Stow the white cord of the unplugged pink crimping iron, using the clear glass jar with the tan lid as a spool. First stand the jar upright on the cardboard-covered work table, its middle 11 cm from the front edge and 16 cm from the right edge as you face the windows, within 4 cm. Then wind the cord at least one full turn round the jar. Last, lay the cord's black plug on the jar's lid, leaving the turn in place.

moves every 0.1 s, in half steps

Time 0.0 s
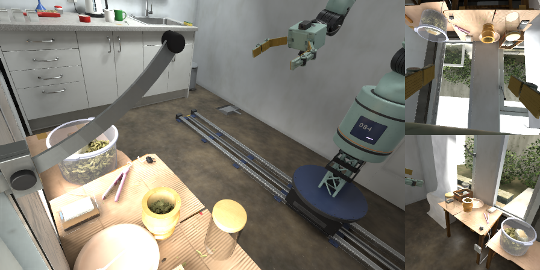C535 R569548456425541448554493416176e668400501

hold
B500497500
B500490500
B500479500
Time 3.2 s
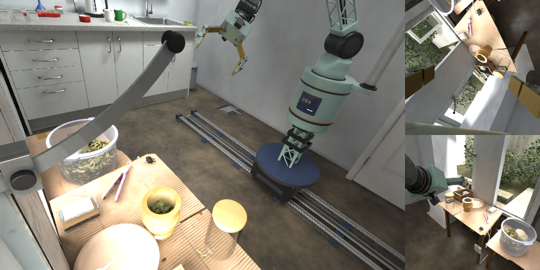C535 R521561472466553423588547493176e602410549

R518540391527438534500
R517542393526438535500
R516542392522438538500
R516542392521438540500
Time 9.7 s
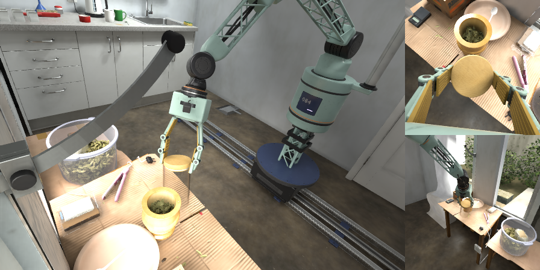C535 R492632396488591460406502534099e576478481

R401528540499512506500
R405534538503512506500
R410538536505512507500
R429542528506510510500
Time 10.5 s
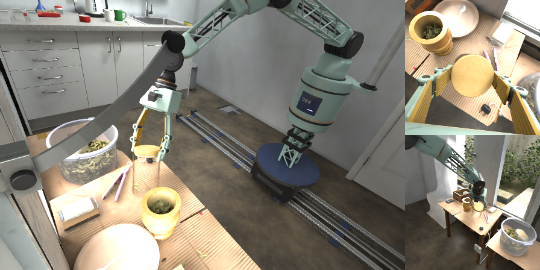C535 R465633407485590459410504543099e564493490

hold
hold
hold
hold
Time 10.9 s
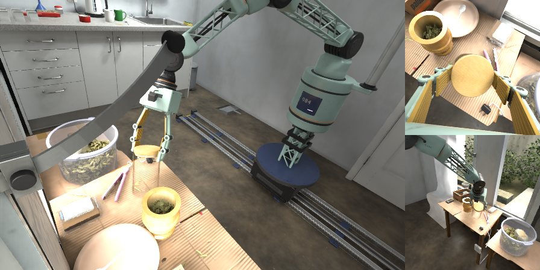C535 R465633407485590459410504543099e564493490

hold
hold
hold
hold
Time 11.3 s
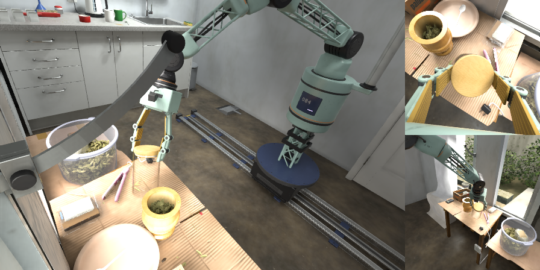C535 R465633407485590459410504543099e564493490

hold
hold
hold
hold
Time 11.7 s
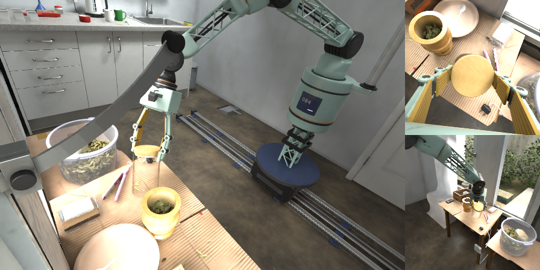C535 R465633407485590459410504543099e564493490

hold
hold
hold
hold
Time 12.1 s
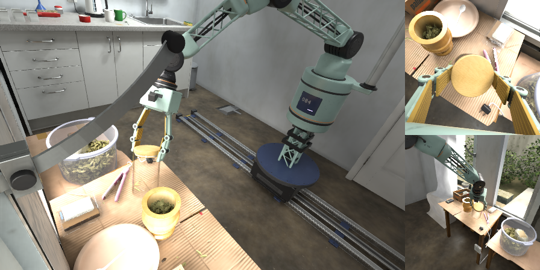C535 R465633407485590459410504543099e564493490

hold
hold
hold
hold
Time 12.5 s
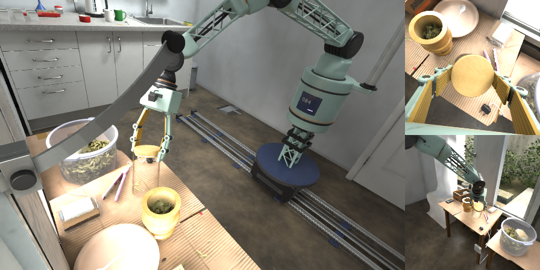C535 R465633407485590459410504543099e564493490

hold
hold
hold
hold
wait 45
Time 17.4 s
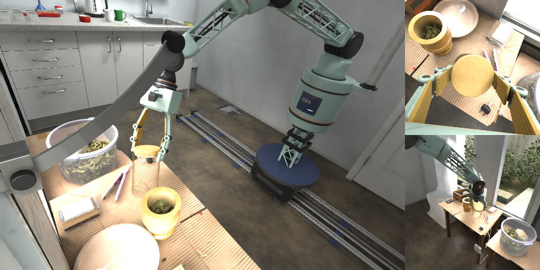C535 R465633407484590459410504543099e564493490

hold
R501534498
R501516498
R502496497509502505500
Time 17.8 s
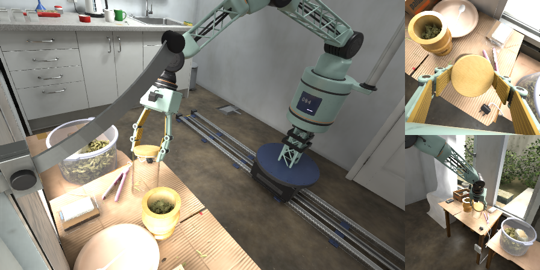C535 R465633408483590460410502543099e565492490

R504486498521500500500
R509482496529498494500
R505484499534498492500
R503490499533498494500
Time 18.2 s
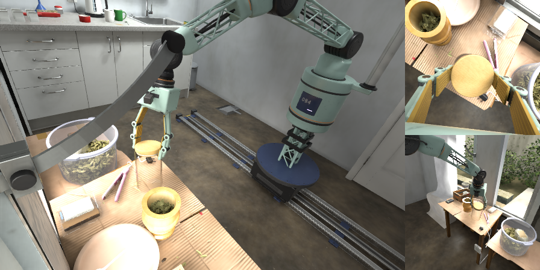C535 R466630409490598481409498542099e567498483

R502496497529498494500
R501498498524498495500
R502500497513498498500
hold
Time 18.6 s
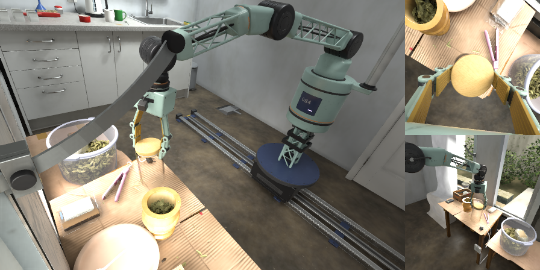C535 R466630409493600497409495541099e567517476

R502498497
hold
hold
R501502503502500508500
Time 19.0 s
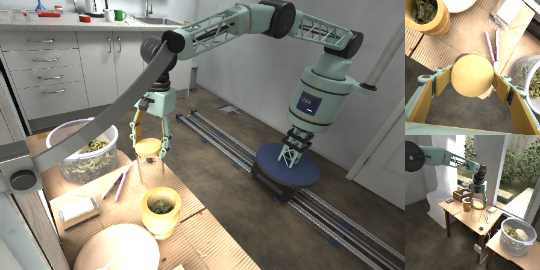C535 R466630409493600496409495541099e567516476

R501508507505500519500
R503508506506500517500
R505508503
R504508500
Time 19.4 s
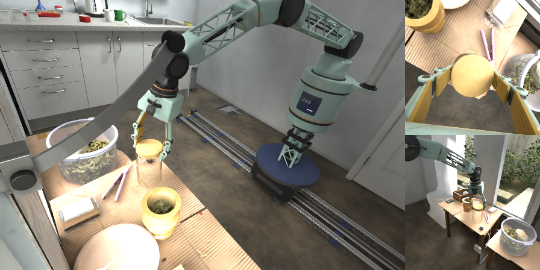C535 R467633410483599499410485540099e571505474

hold
hold
R501496498499500502500
hold
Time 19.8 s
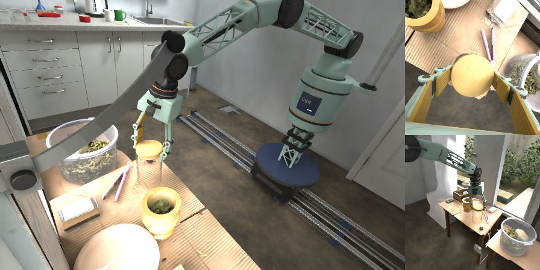C535 R467633410483599499410485540099e570506474

hold
R500498500
hold
hold
